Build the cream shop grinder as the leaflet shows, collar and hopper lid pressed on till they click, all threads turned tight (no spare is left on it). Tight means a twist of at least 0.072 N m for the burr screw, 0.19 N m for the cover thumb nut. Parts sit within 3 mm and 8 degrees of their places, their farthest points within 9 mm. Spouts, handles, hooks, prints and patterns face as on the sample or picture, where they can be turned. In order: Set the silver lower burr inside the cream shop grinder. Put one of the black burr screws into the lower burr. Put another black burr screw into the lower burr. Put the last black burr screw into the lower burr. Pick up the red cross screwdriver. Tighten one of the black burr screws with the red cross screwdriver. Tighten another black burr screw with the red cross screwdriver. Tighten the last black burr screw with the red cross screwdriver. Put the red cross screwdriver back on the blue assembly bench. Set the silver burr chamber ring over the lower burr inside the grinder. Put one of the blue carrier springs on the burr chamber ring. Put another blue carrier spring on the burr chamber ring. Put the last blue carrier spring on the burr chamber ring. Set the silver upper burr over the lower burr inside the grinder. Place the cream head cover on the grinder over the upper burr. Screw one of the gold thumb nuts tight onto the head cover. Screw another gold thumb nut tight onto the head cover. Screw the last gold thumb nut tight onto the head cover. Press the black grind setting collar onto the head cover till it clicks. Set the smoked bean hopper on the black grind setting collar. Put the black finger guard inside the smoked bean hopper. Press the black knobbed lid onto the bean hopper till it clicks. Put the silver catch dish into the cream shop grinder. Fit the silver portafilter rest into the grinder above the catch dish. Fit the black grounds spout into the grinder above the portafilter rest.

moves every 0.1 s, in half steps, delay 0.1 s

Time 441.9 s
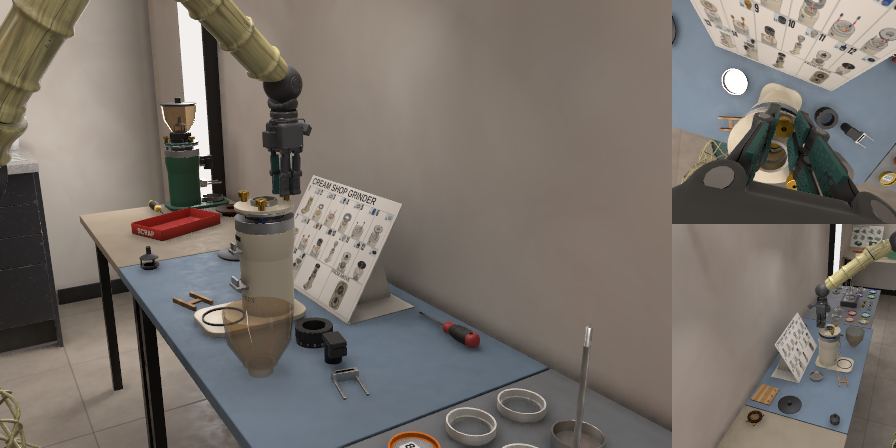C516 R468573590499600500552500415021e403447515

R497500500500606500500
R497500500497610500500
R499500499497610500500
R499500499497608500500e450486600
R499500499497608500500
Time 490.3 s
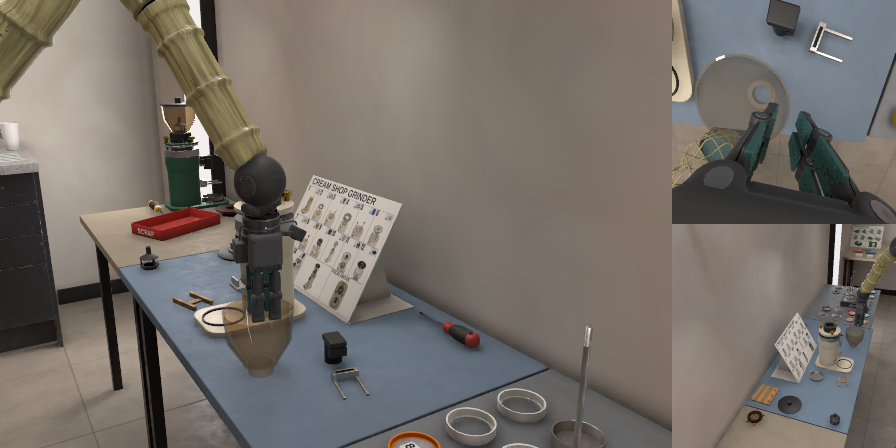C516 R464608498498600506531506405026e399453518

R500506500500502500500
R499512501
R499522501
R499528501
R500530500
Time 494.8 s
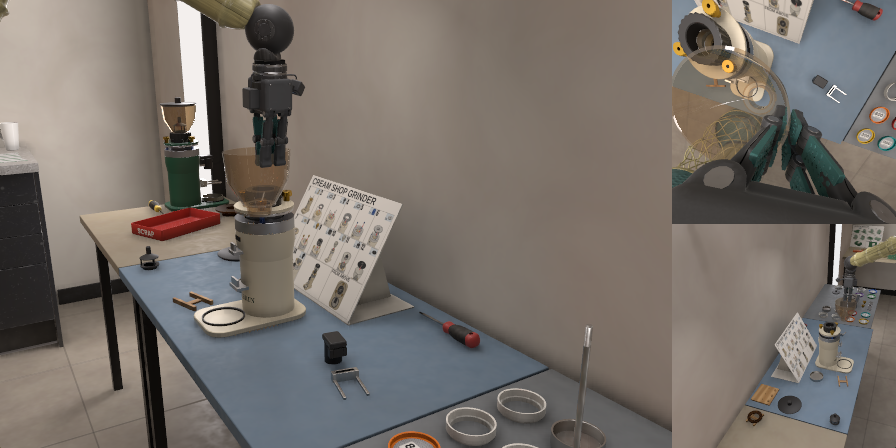C516 R466545536496600506554508416006e361435537

R503446565501486501500e484498512
R502462578501486501500e492502517
R503480586503484500500
R503498589503482500500
R504510585501482501500
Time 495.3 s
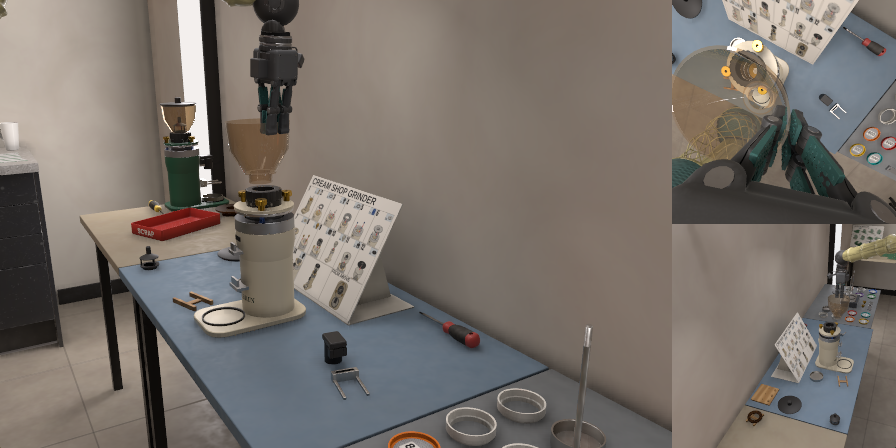C516 R467534554494600506564508424006e357435542

R505518578501484501500
R501516558503490500500
R499510537503494500500
R498502514503496500500
R500500503
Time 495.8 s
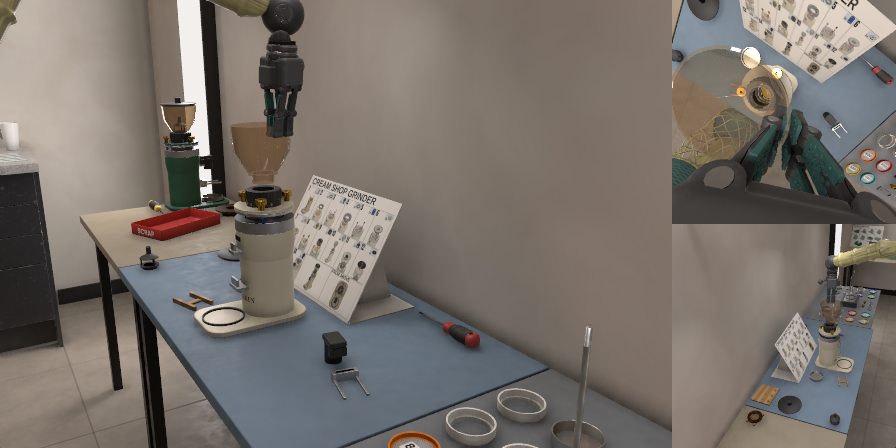C516 R467538573493600506574509433006e360439549

hold
hold
R497500500
R497504500501500501500
R500508500
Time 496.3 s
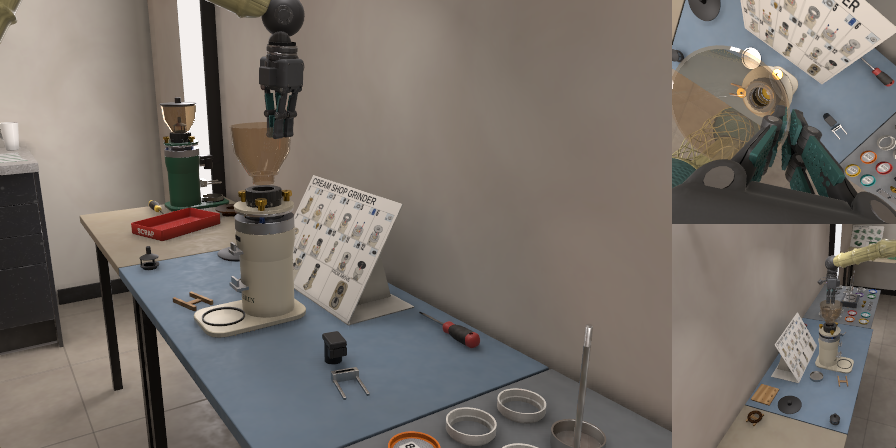C516 R467539573493600507574510433006e360439549

R500510500500500503500
R500508500
R500504500501500501500
R497504500
R499506499
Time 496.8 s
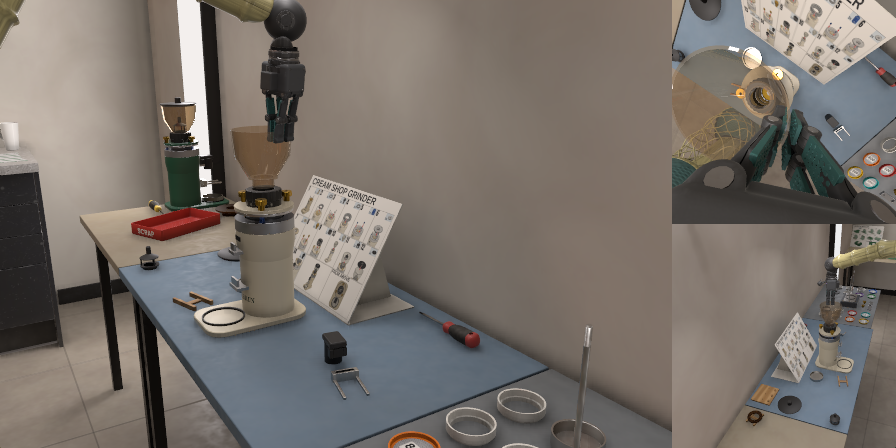C516 R468541573492599507574511433006e362440549

R500510500
R499512501
R497508500
R499504499
hold
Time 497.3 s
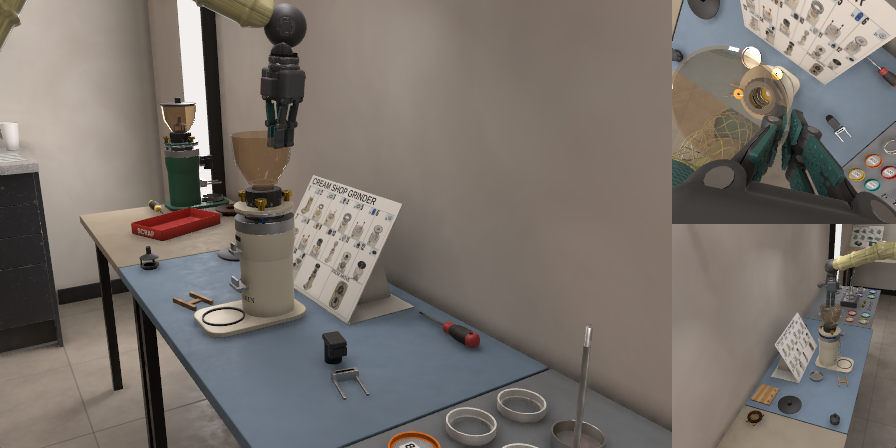C516 R468544573491599507574511433006e363440549

hold
R499500501
R499504501
R499508501
R500512500
R500510500
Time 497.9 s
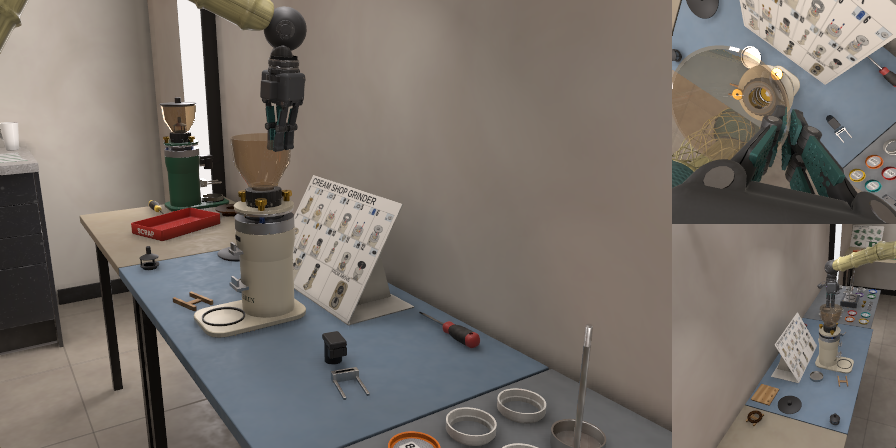C516 R467546573492599507574511433006e363440549

R500506500
hold
hold
R499500501500500500519
hold
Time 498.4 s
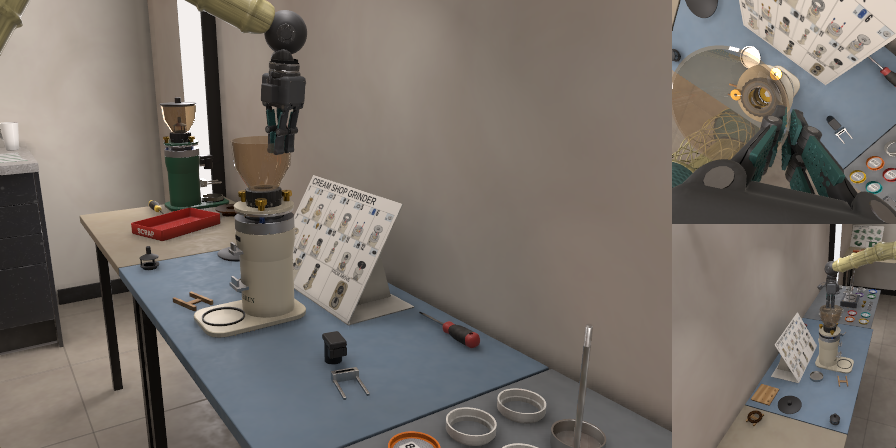C516 R468547573491599507574511433006e364441549

hold
hold
hold
hold
R499490499
R497476500
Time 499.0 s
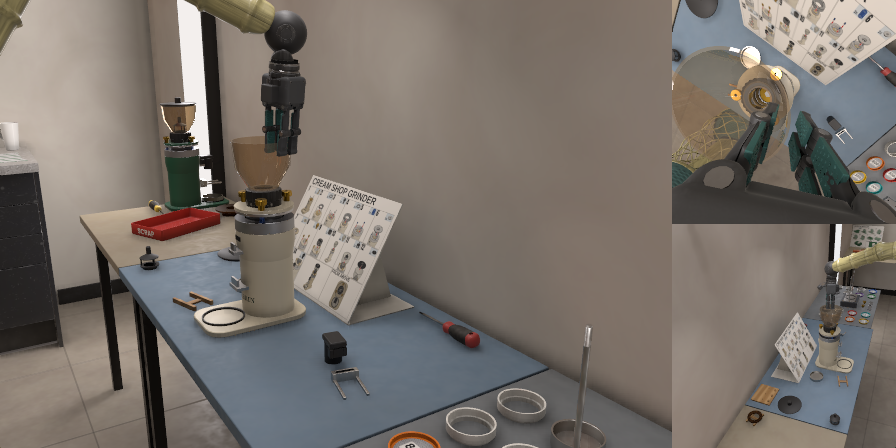C516 R468547573491599508574512433026e364441549

R490460508499498499500
R480450517499492499500
R461450534500484497500e459482492
R441460550500478497500
R425474562501472499500
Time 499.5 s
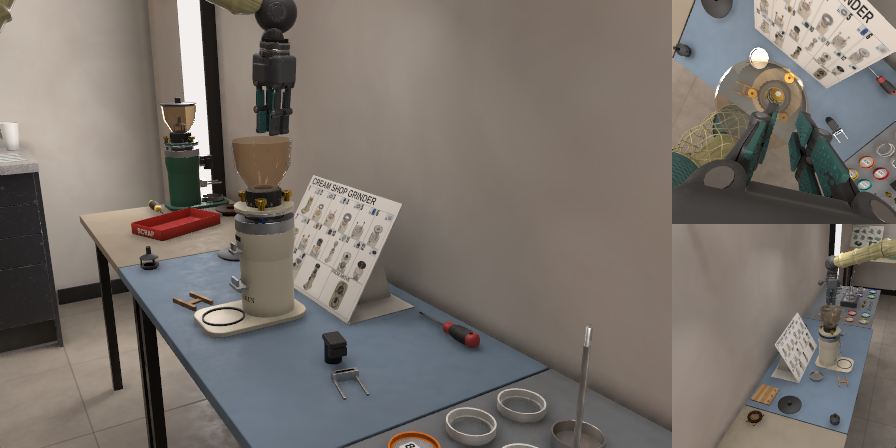C516 R461536578493600507579510440026e357438548

R420486570501468499500
R417496573500466497500
R418500572501466496500
R420512568503468497500
R424526563501470499503e462496506
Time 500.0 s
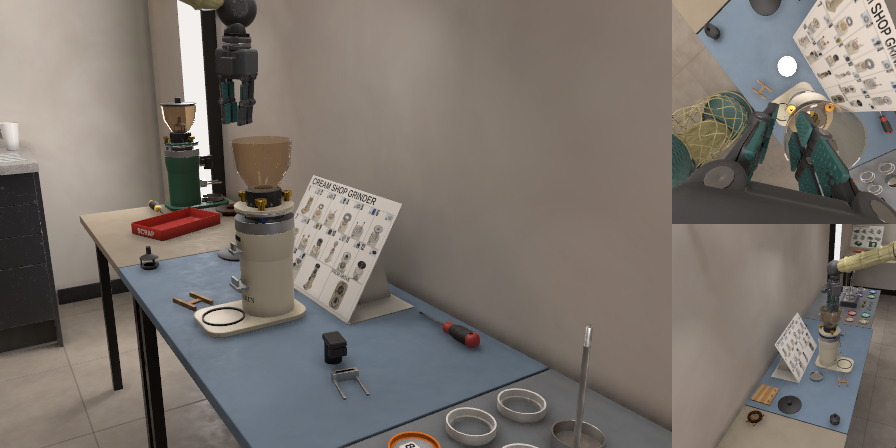C516 R439534597494600505594507467026e339434551

R433548558499472499500e475502513
R439564555501474499500
R440572554501476499500
R437574551501476499500
R437574551501476499500
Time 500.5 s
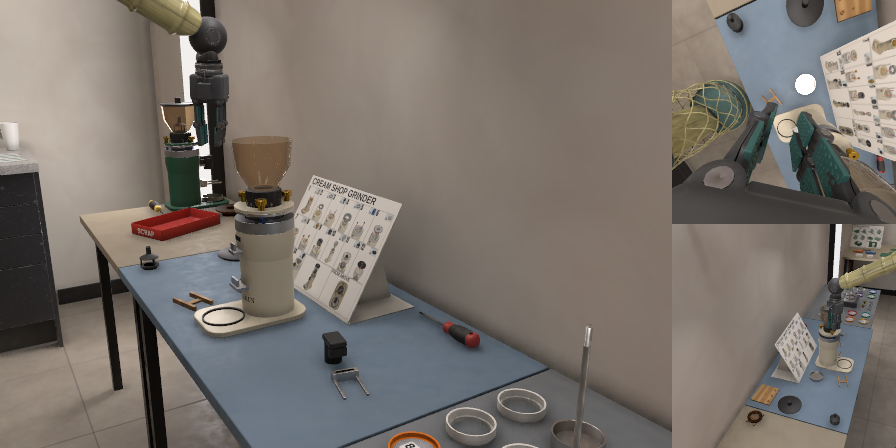C516 R421549613495600503600505492029e332435556

R440576551500476500500e512510516
R440576551500476500500e527508509
R442574552501476499500e519512517
R440574551501476499500e511518529
R439574552500476497500e527518521
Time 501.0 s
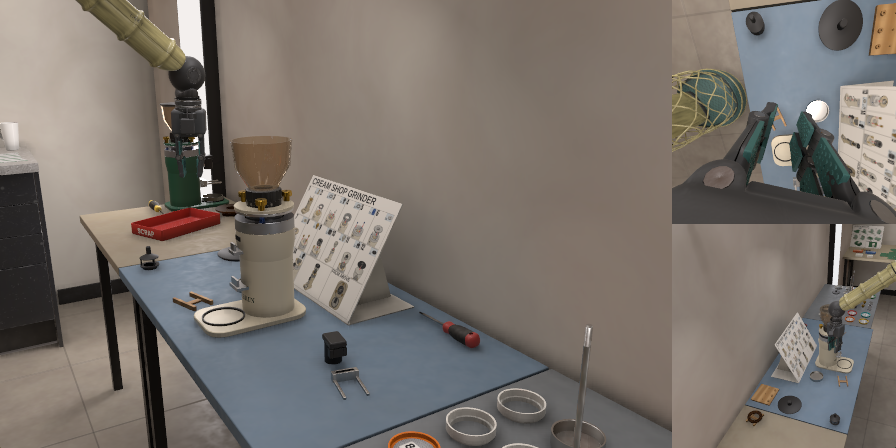C516 R404571627496600502599504516029e334439562

R440574551500476497500e528520526
R441572550501476499500
R440574551501476499500e520530540
R437576554500476500500e529534540
R442574552500476500500e516540545
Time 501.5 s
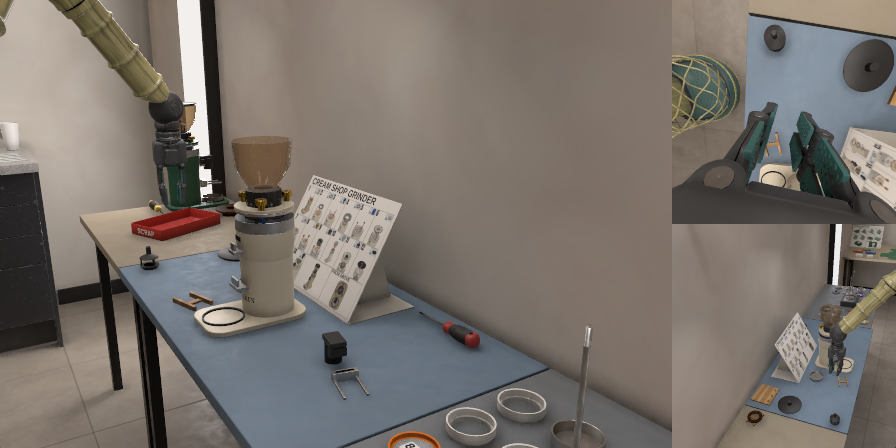C516 R387592641498600501592502539029e339446572

R441574550501476499500e515542546
R440572551501476499500e521544546
R440574551500476500500e524548548
R441574550499476499500e518552549
R447566546501478499500e513550545
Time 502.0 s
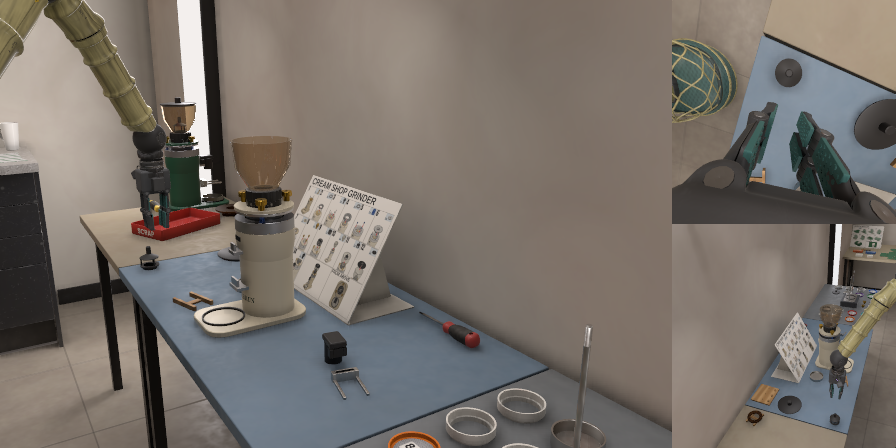C516 R370613656499600499581502559029e344458586

R458550535501484499500e509538532
R474530522500490500500e512526519
R486516509e512512508
hold
hold
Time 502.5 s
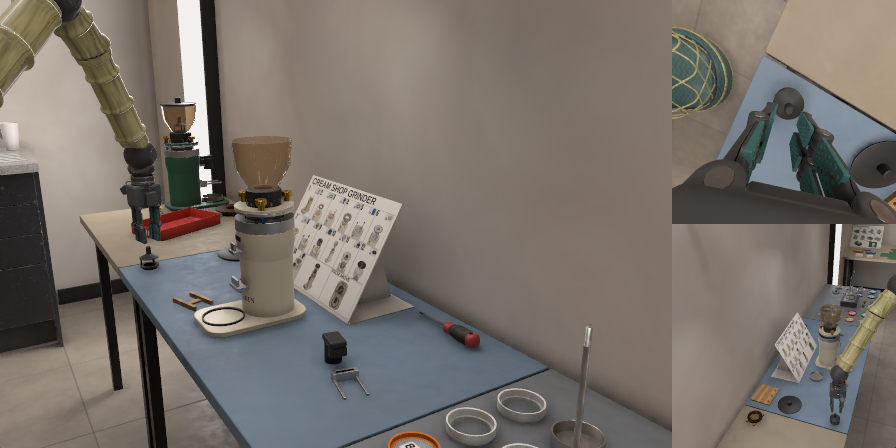C516 R362623663499600499574501568029e346468594

hold
R501506501
R504514501501498499500
R504524501
R501530501500500500500
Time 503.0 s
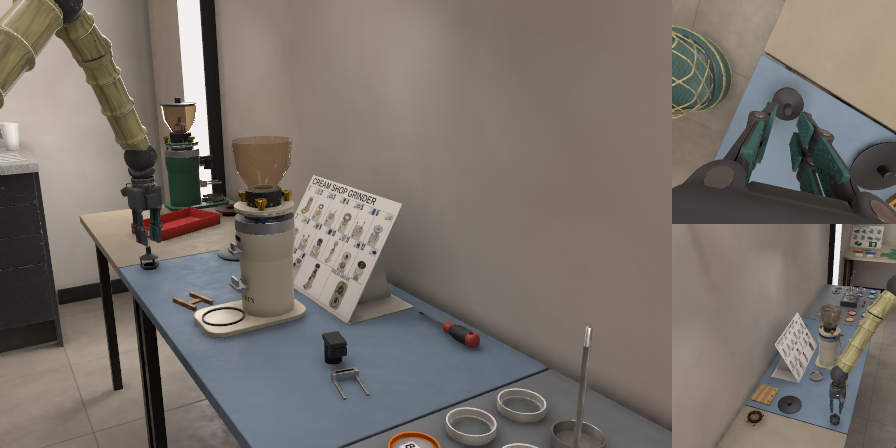C516 R362624663500600499573501568029e347468595

R501530501
R500528500
R499520499
R500512500
hold
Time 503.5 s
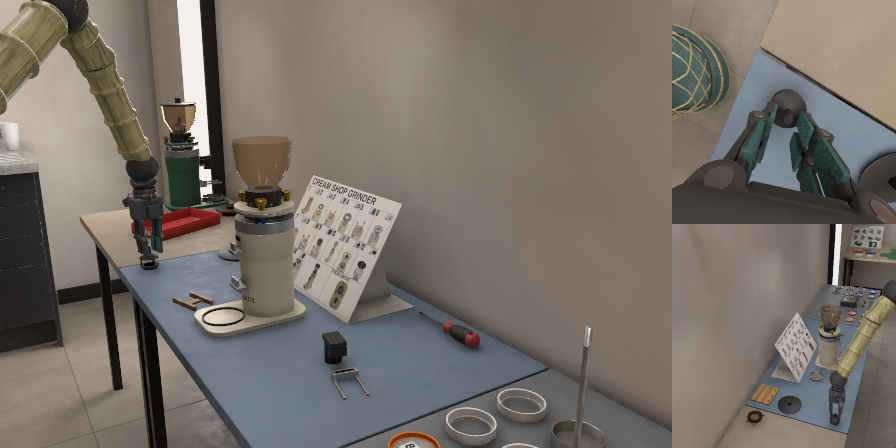C516 R363632663500600499573501568029e347474599

hold
R499500499500500500471
hold
hold
hold
